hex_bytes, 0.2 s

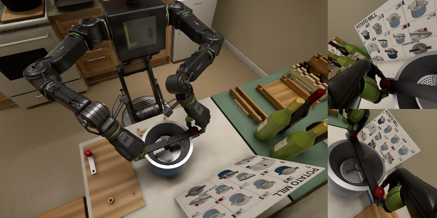R -97 581 215, 1 100 -1, 87 -1 -50, 12, tips 15 28 124, 15 65 125, 6 44 67, -10 40 60, -21 39 54. L 129 581 313, 0 100 0, -86 0 51, 12, tips 16 -28 124, 17 -66 126, 7 -43 67, -10 -40 59, -21 -40 53. Base. Camera 759, 0 81 58, 100 0 0

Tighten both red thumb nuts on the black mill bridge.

800800800800800800FFF8008008008008008008008007F480180B7F4800800800800800800800800800FFF8008008008008008008007FF7E88017F37EF8007FC7F1800800800
